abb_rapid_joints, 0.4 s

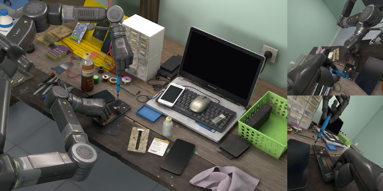R joints 84 -20 -91 88 8 -105 96, 471 230 18, 42 7 -91, 91 -2 42, 0, tips 21 44 80, 17 47 124, 6 43 74, -10 40 66, -22 38 60. L joints -45 117 62 76 144 -79 -78, 538 350 145, 6 -10 -99, -9 99 -10, 3, tips 16 -33 124, 16 -58 125, 7 -45 62, -10 -43 56, -22 -42 51. Torso joints 129. Camera 329 -1141 1264, 16 76 -63, 99 -15 7
T_ROB_R: MoveAbsJ [83.7,-19.8,-90.5,87.9,7.7,-104.9,96.3], vmax, fine, tool0;
T_ROB_R: g_MoveTo 0.0;
T_ROB_R: Set_thumb [21.3,43.9,80.3];
T_ROB_R: Set_index [17.3,47.2,124.2];
T_ROB_R: Set_middle [5.9,43.5,74.2];
T_ROB_R: Set_ring [-9.8,39.8,66.3];
T_ROB_R: Set_little [-22.5,38.4,60.2];
T_ROB_L: MoveAbsJ [-45.0,117.4,62.3,76.1,143.8,-79.5,-78.0], vmax, fine, tool0;
T_ROB_L: g_MoveTo 3.1;
T_ROB_L: Set_thumb [16.2,-33.4,124.0];
T_ROB_L: Set_index [16.5,-57.6,125.5];
T_ROB_L: Set_middle [6.5,-45.3,62.4];
T_ROB_L: Set_ring [-10.4,-43.3,55.7];
T_ROB_L: Set_little [-22.1,-42.1,50.7];
Set_torso [129.0];

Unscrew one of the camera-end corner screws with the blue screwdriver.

T_ROB_R: Set_thumb [21.0,44.1,80.0];
T_ROB_R: Set_index [17.3,46.5,124.1];
T_ROB_R: Set_middle [6.3,43.5,74.0];
T_ROB_R: Set_ring [-9.8,39.8,66.2];
T_ROB_R: Set_little [-22.4,38.4,60.7];
T_ROB_L: MoveAbsJ [-45.2,117.6,62.2,75.9,143.8,-79.4,-78.0], vmax, fine, tool0;
T_ROB_L: g_MoveTo 0.0;
T_ROB_L: Set_thumb [18.0,-46.6,119.9];
T_ROB_L: Set_index [18.3,-44.5,120.6];
T_ROB_L: Set_middle [6.5,-44.6,63.2];
T_ROB_L: Set_ring [-10.6,-43.6,55.4];
T_ROB_L: Set_little [-21.7,-42.1,50.7];
